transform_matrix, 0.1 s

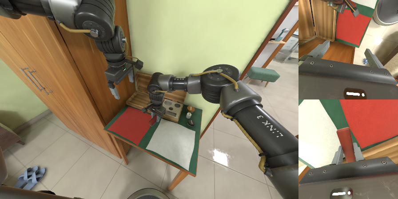R 550 20 81, 0 0 -100, 56 83 0, 31. L 506 174 346, 19 1 -98, -93 31 -17, 110. Base. Camera 134 11 616, 74 9 -66, 12 -99 0
right matrix: -0.825 0.565 0.001 0.550 0.565 0.825 0.001 0.020 0.000 0.001 -1.000 0.081; gripper: 0.031
left matrix: -0.304 -0.934 0.188 0.506 -0.950 0.312 0.013 0.174 -0.071 -0.174 -0.982 0.346; gripper: 0.110
base: 0.000 0.000 0.000

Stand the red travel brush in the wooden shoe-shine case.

right matrix: -0.709 0.706 0.000 0.564 0.706 0.709 0.000 0.006 0.000 0.000 -1.000 0.083; gripper: 0.000
